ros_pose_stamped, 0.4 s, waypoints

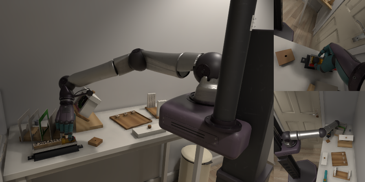R 536 279 70, 1 1 -100, -84 54 -1, 19, tips 15 23 125, 15 70 125, 6 43 74, -10 40 66, -22 39 60. Base. Camera -237 653 533, 67 -68 -29, -70 -71 4
pose: {position: {x: 0.5357, y: 0.2793, z: 0.0698}, orientation: {x: -0.478, y: 0.878, z: 0.001, w: 0.008}}
gripper: {position: 0.0185}
thumb: {thumb_x: 0.0147, thumb_y: 0.0233, thumb_z: 0.1248}
index: {index_x: 0.0153, index_y: 0.0704, index_z: 0.1254}
middle: {middle_x: 0.0059, middle_y: 0.0432, middle_z: 0.0742}
ring: {ring_x: -0.0100, ring_y: 0.0400, ring_z: 0.0656}
little: {little_x: -0.0217, little_y: 0.0389, little_z: 0.0599}
base: {forward: 0.0000, left: 0.0000, turn_left: 0.000}

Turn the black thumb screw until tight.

pose: {position: {x: 0.5334, y: 0.2783, z: 0.0654}, orientation: {x: -0.522, y: 0.853, z: 0.000, w: 0.001}}
gripper: {position: 0.0186}
thumb: {thumb_x: 0.0148, thumb_y: 0.0234, thumb_z: 0.1248}
index: {index_x: 0.0155, index_y: 0.0700, index_z: 0.1253}
middle: {middle_x: 0.0059, middle_y: 0.0434, middle_z: 0.0745}
ring: {ring_x: -0.0100, ring_y: 0.0400, ring_z: 0.0658}
little: {little_x: -0.0215, little_y: 0.0389, little_z: 0.0599}
